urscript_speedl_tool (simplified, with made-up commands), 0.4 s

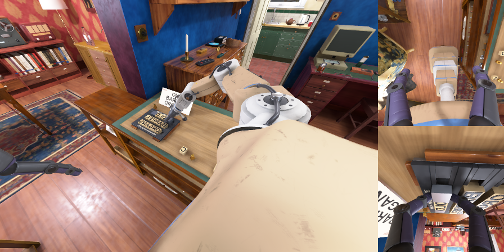R -136 567 630, -48 82 31, -54 1 -84, 34, tips 0 -25 146, 0 25 146. L -295 272 64, 0 100 0, 53 0 85, 126, tips 0 75 146, 0 -74 147. Base. Head -58 45. Camera 611, 0 71 70, 100 0 0

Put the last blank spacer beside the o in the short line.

right: speedl(in_tool([-0.017, 0.001, -0.029, -0.03, 0.00, -0.03]), a=5)
right: rq_move(181)
right: set_thumb([0.000, 0.012, -0.001])
right: set_index([0.000, -0.002, 0.001])
left: speedl(in_tool([0.002, 0.001, 0.001, 0.00, 0.00, 0.00]), a=5)
left: rq_move(0)
left: set_thumb([0.000, 0.000, 0.000])
left: set_index([0.000, 0.000, 0.000])
set_base([0.000, 0.000, 0.000])
set_head([0.00, 0.00])
